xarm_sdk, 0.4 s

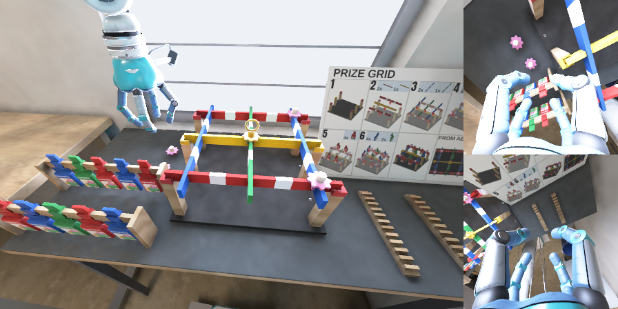R 440 -339 1129, -1 1 -100, -93 -37 0, 48, tips 0 -31 123, 31 0 123, 0 31 123, -31 0 123. L 457 228 944, 1 0 -100, 32 -95 0, 48, tips 0 31 123, 31 0 123, 0 -31 123, -31 0 123. Base. Head 8 42. Camera 159 12 1134, 73 10 -67, 14 -99 0
right.set_servo_cartesian([439.6, -339.3, 1128.7, 179.9, 0.6, -68.4])
right.set_gripper_position(325)
right.move_thumb(0.0, -31.0, 123.4)
right.move_index(31.0, 0.0, 122.7)
right.move_middle(0.0, 30.7, 122.9)
right.move_ring(-31.2, 0.0, 123.2)
left.set_servo_cartesian([457.2, 228.4, 943.8, 179.7, -0.3, 18.9])
left.set_gripper_position(327)
left.move_thumb(0.0, 30.8, 123.1)
left.move_index(31.2, 0.0, 122.8)
left.move_middle(0.0, -31.1, 122.9)
left.move_ring(-30.7, 0.0, 122.9)
base.move(0.0, 0.0, 0.0)
head.move(8.0, 42.1)

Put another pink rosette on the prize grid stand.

right.set_servo_cartesian([439.7, -339.5, 1128.5, 179.9, 0.6, -68.4])
right.set_gripper_position(327)
right.move_index(30.9, 0.0, 122.8)
right.move_middle(0.0, 30.6, 123.0)
right.move_ring(-31.0, 0.0, 123.2)
left.set_servo_cartesian([465.9, 266.4, 854.8, 180.1, -0.1, 7.8])
left.set_gripper_position(330)
left.move_thumb(0.0, 30.6, 122.7)
left.move_index(31.1, 0.0, 122.9)
left.move_middle(0.0, -32.0, 122.6)
left.move_ring(-30.8, 0.0, 122.9)
base.move(-0.1, 0.0, 0.0)
